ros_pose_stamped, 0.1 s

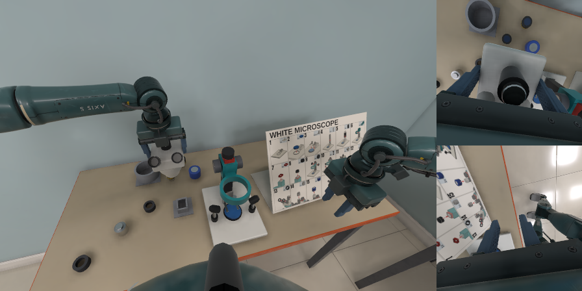R 371 -297 184, 0 1 -100, -96 -27 0, 37. L 515 172 231, 16 5 -99, 27 -96 0, 96. Base. Camera 114 2 614, 75 2 -66, 2 -100 0
right_pose: {position: {x: 0.3711, y: -0.2973, z: 0.1836}, orientation: {x: -0.795, y: 0.606, z: 0.005, w: 0.004}}
right_gripper: {position: 0.0366}
left_pose: {position: {x: 0.5146, y: 0.1715, z: 0.2305}, orientation: {x: -0.987, y: -0.136, z: -0.085, w: 0.014}}
left_gripper: {position: 0.0958}
base: {forward: 0.0000, left: 0.0000, turn_left: 0.000}

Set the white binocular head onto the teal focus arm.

right_pose: {position: {x: 0.3706, y: -0.2974, z: 0.1842}, orientation: {x: -0.795, y: 0.606, z: 0.004, w: 0.005}}
left_pose: {position: {x: 0.4828, y: 0.1218, z: 0.2545}, orientation: {x: -0.987, y: -0.135, z: -0.084, w: 0.013}}
left_gripper: {position: 0.0858}
